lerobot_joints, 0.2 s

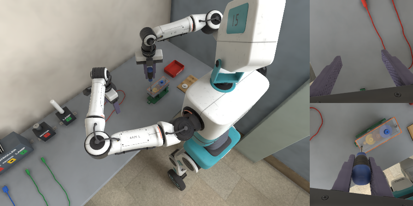R joints 123 -10 -104 66 -52 87 104, 416 113 256, 0 0 -100, -54 -84 0, 29. L joints 115 69 -105 105 -80 96 -51, 426 367 186, 0 0 -100, 100 6 0, 87. Torso joints 385. Base. Camera -112 483 1006, 42 -32 -85, -62 -78 -2
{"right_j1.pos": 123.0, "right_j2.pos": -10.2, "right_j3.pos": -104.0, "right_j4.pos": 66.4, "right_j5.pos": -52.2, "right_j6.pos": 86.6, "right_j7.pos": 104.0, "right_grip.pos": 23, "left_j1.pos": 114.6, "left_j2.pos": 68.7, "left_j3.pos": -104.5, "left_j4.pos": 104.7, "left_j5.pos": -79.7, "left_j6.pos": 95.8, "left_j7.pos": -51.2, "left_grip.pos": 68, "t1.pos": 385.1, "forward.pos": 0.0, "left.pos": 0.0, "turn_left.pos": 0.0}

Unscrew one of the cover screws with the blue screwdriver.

{"right_j1.pos": 119.7, "right_j2.pos": -9.3, "right_j3.pos": -100.0, "right_j4.pos": 66.3, "right_j5.pos": -56.7, "right_j6.pos": 88.8, "right_j7.pos": 76.9, "right_grip.pos": 0, "left_j1.pos": 114.6, "left_j2.pos": 68.6, "left_j3.pos": -104.5, "left_j4.pos": 104.6, "left_j5.pos": -79.6, "left_j6.pos": 95.9, "left_j7.pos": -51.3, "left_grip.pos": 68, "t1.pos": 385.0, "forward.pos": 0.0, "left.pos": 0.0, "turn_left.pos": 0.0}
